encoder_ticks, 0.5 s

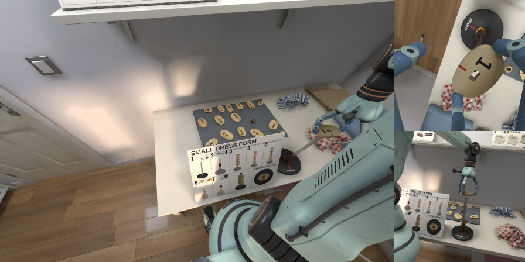R joints 57 9 103 -5 72 -46, 186 -358 322, -23 2 -97, 96 -17 -23, 92, tips 0 -53 147, 49 25 147, -49 25 147. Torso joints 285. Base. Camera 42 194 725, 55 -13 -82, -22 -97 0
2697,2154,3220,1992,2867,1529,92,0,-53,147,49,25,147,-49,25,147,285,0,0,2048

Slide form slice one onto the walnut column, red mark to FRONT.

2719,2149,3281,2034,2771,1495,77,0,-53,147,40,23,147,-40,23,147,285,0,0,2048
